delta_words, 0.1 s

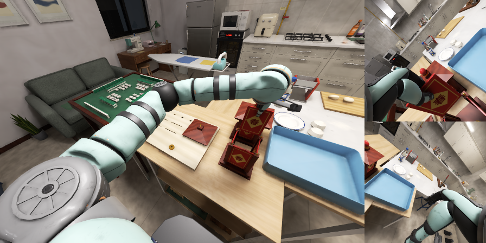R 448 183 17, 0 100 0, 83 1 55, 81, tips 13 -10 103, 18 89 104, 3 90 105. L 284 325 373, 4 100 5, -55 7 -83, 0, tips 14 -33 104, 17 -45 105, 4 -45 105. Base. Head 33 38. Camera 610, -4 68 73, 100 6 0

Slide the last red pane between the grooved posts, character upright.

R right 0 L right 1 down 4 tipaway 0t500493498i500506498m500502500 B500500500 E499499
